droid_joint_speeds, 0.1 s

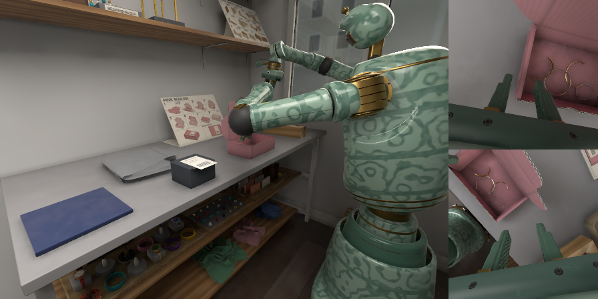R joints 128 25 -90 84 139 -113 30, 587 -103 280, 21 8 -98, 90 -41 16, 40. L joints 89 36 -71 114 101 -120 112, 551 136 105, 37 0 -93, 0 -100 0, 35. Torso joints 202. Base. Camera 9 909 338, 63 -72 -30, -76 -65 -2

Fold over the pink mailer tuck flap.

[-0.17, -0.98, 0.20, -1.38, -0.35, -0.33, -1.24, 0.63, 0.00, 0.00, 0.00, 0.00, 0.00, 0.00, 0.01, 0.68, 0.000, 0.000, 0.000, 0.00]
